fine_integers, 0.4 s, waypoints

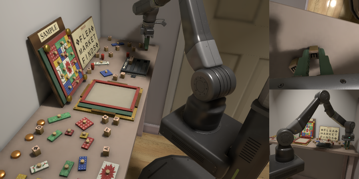R 610 -218 27, 0 0 -100, -82 57 0, 17. Camera -216 677 575, 57 -58 -58, -67 -74 7
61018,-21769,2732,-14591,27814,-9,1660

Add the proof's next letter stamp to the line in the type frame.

60971,-21697,3871,-14585,27806,-36,31
